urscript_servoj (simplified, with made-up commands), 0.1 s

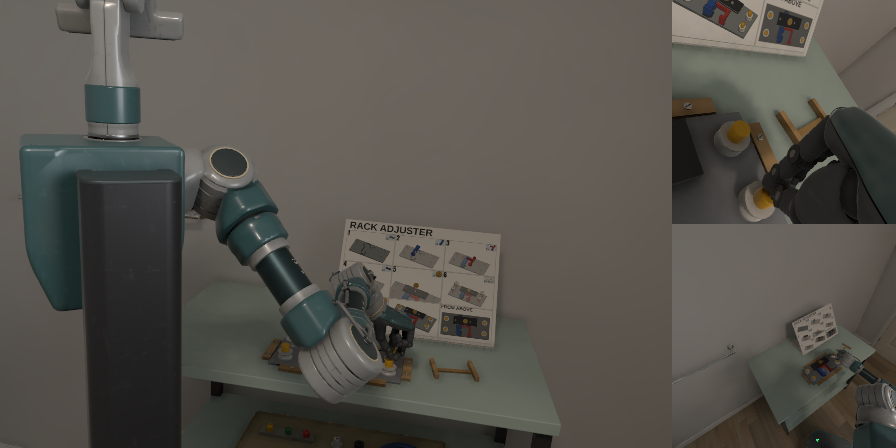R joints -47 17 52 120 7 -72 63, 117 -576 912, 0 -10 -100, 3 -99 10, 0, tips 14 45 122, 24 49 125, 6 53 126, -10 40 64, -22 40 57. Torso joints 815. Base. Camera -828 109 1478, 85 -47 -23, -47 -88 7
servoj([-0.8289, 0.2934, 0.9051, 2.0947, 0.1282, -1.2540, 1.0951])
rq_move(255)
set_thumb([0.014, 0.045, 0.122])
set_index([0.024, 0.049, 0.125])
set_middle([0.006, 0.053, 0.126])
set_ring([-0.010, 0.040, 0.064])
set_little([-0.022, 0.040, 0.057])
set_torso([0.815])
set_base([0.000, 0.000, 0.0000])

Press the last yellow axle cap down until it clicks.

servoj([-0.8138, 0.2818, 0.8764, 2.0487, 0.1066, -1.2189, 1.0983])
set_thumb([0.015, 0.042, 0.124])
set_index([0.024, 0.050, 0.125])
set_middle([0.007, 0.051, 0.124])
set_little([-0.021, 0.040, 0.057])
set_torso([0.814])
